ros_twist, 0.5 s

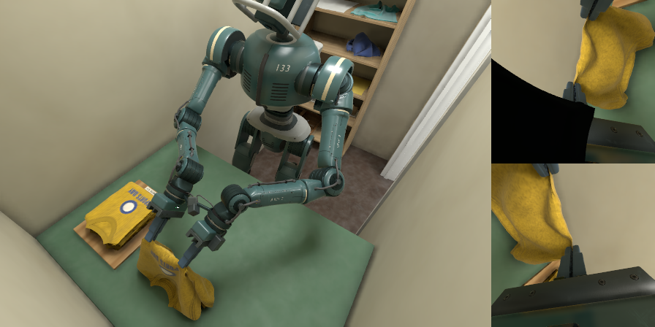R 695 -8 981, 82 -5 -58, 57 -3 82, 2. L 697 115 981, 79 -21 -58, -58 3 -81, 2. Base. Camera 839 368 1633, -58 -35 -73, -54 84 3

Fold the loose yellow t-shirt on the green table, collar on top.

right_twist: {linear: {x: -0.097, y: 0.005, z: -0.031}, angular: {x: 0.00, y: 0.01, z: 0.00}}
right_gripper: {position: 0.000}
left_twist: {linear: {x: -0.098, y: 0.006, z: -0.032}, angular: {x: 0.00, y: 0.02, z: 0.00}}
left_gripper: {position: 0.000}
cmd_vel: {linear: {x: 0.000, y: 0.000}, angular: {z: 0.000}}
